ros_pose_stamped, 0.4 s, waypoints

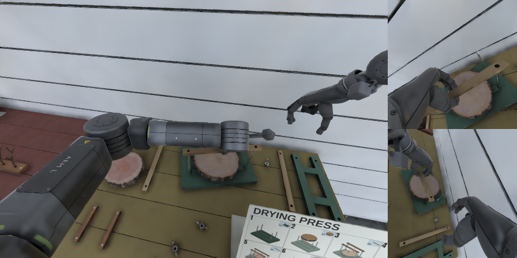R 399 -371 337, -17 -12 -98, 80 56 -21, 66, tips 15 6 124, 24 87 125, 6 87 125, -10 40 66, -21 39 60. L 410 -128 208, 0 -3 -100, -100 -4 0, 18, tips 15 -30 124, 23 -63 125, 6 -63 125, -9 -41 57, -20 -38 54. Base. Camera 71 -6 684, 68 -2 -73, -4 -100 0
right_pose: {position: {x: 0.3993, y: -0.3712, z: 0.3369}, orientation: {x: -0.460, y: -0.882, z: 0.091, w: 0.050}}
right_gripper: {position: 0.0661}
right_thumb: {thumb_x: 0.0152, thumb_y: 0.0060, thumb_z: 0.1243}
right_index: {index_x: 0.0237, index_y: 0.0869, index_z: 0.1250}
right_middle: {middle_x: 0.0062, middle_y: 0.0874, middle_z: 0.1248}
right_ring: {ring_x: -0.0099, ring_y: 0.0399, ring_z: 0.0662}
right_little: {little_x: -0.0214, little_y: 0.0391, little_z: 0.0596}
left_pose: {position: {x: 0.4101, y: -0.1275, z: 0.2080}, orientation: {x: 0.719, y: -0.694, z: 0.010, w: 0.010}}
left_gripper: {position: 0.0179}
left_thumb: {thumb_x: 0.0155, thumb_y: -0.0298, thumb_z: 0.1240}
left_index: {index_x: 0.0234, index_y: -0.0627, index_z: 0.1252}
left_middle: {middle_x: 0.0057, middle_y: -0.0629, middle_z: 0.1247}
left_ring: {ring_x: -0.0095, ring_y: -0.0411, ring_z: 0.0573}
left_little: {little_x: -0.0202, little_y: -0.0377, little_z: 0.0541}
base: {forward: 0.0000, left: 0.0000, turn_left: 0.000}

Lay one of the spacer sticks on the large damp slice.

right_pose: {position: {x: 0.3992, y: -0.3712, z: 0.3369}, orientation: {x: -0.460, y: -0.882, z: 0.091, w: 0.049}}
right_thumb: {thumb_x: 0.0153, thumb_y: 0.0066, thumb_z: 0.1243}
right_middle: {middle_x: 0.0061, middle_y: 0.0876, middle_z: 0.1249}
right_ring: {ring_x: -0.0099, ring_y: 0.0400, ring_z: 0.0669}
right_little: {little_x: -0.0211, little_y: 0.0391, little_z: 0.0590}
left_pose: {position: {x: 0.4101, y: -0.1278, z: 0.2013}, orientation: {x: 0.719, y: -0.695, z: 0.010, w: 0.010}}
left_gripper: {position: 0.0026}
left_thumb: {thumb_x: 0.0162, thumb_y: -0.0382, thumb_z: 0.1218}
left_index: {index_x: 0.0228, index_y: -0.0584, index_z: 0.1240}
left_middle: {middle_x: 0.0055, middle_y: -0.0589, middle_z: 0.1231}
left_ring: {ring_x: -0.0097, ring_y: -0.0410, ring_z: 0.0575}
left_little: {little_x: -0.0195, little_y: -0.0377, little_z: 0.0545}
base: {forward: 0.0000, left: -0.0002, turn_left: 0.000}
